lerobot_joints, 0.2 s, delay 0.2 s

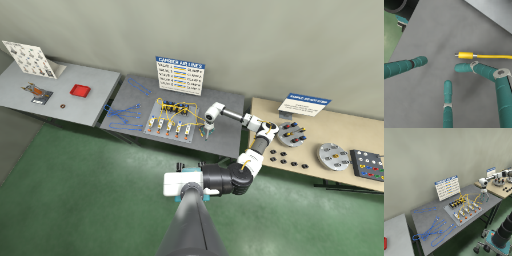R joints 63 47 -85 103 -101 84 -115, 380 -146 48, -21 4 -98, 96 -18 -21, 45, tips 0 -47 200, 17 10 200, -17 10 199. Torso joints 498. Base. Head -2 69. Camera 32 -11 1137, 36 -1 -93, -4 -100 0
{"j1.pos": 62.8, "j2.pos": 47.4, "j3.pos": -85.2, "j4.pos": 102.6, "j5.pos": -100.6, "j6.pos": 84.3, "j7.pos": -114.5, "grip.pos": 26, "thumb_x.pos": 0.0, "thumb_y.pos": -46.8, "thumb_z.pos": 199.7, "index_x.pos": 17.2, "index_y.pos": 10.1, "index_z.pos": 199.7, "middle_x.pos": -17.0, "middle_y.pos": 9.8, "middle_z.pos": 199.4, "t1.pos": 498.2, "forward.pos": 0.0, "left.pos": 0.0, "turn_left.pos": 0.0, "pan.pos": -2.1, "tilt.pos": 68.8}

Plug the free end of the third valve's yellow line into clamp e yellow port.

{"j1.pos": 63.4, "j2.pos": 47.2, "j3.pos": -84.9, "j4.pos": 101.8, "j5.pos": -100.0, "j6.pos": 84.9, "j7.pos": -115.3, "grip.pos": 26, "thumb_x.pos": 0.0, "thumb_y.pos": -46.4, "thumb_z.pos": 199.4, "index_x.pos": 17.1, "index_y.pos": 10.2, "index_z.pos": 199.7, "middle_x.pos": -17.1, "middle_y.pos": 9.9, "middle_z.pos": 199.1, "t1.pos": 498.2, "forward.pos": 0.0, "left.pos": -0.1, "turn_left.pos": 0.0, "pan.pos": -2.1, "tilt.pos": 68.8}
